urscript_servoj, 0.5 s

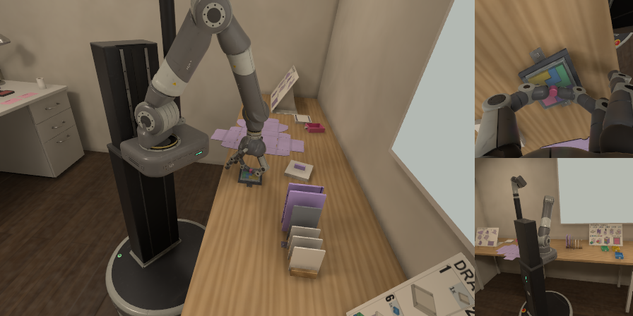R joints -20 26 38 137 -45 31 -104, 270 296 27, 1 1 -100, -100 -9 -1, 12, tips 0 -20 155, 30 105 171, 0 15 156, -30 105 171. Torso joints 698. Base. Camera 815 -460 655, -55 66 -52, 75 66 6
servoj([-0.3492, 0.4472, 0.6589, 2.3879, -0.7875, 0.5383, -1.8158])
rq_move(235)
set_thumb([0.000, -0.020, 0.155])
set_index([0.030, 0.105, 0.171])
set_middle([0.000, 0.015, 0.156])
set_ring([-0.030, 0.105, 0.171])
set_torso([0.698])
set_base([0.000, 0.000, 0.0000])

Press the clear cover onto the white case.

servoj([-0.3370, 0.4545, 0.6682, 2.3863, -0.7792, 0.5468, -1.8325])
rq_move(255)
set_thumb([0.000, -0.018, 0.158])
set_index([0.030, 0.106, 0.170])
set_middle([0.000, 0.011, 0.158])
set_ring([-0.030, 0.106, 0.171])
set_torso([0.696])
set_base([0.000, 0.000, 0.0001])
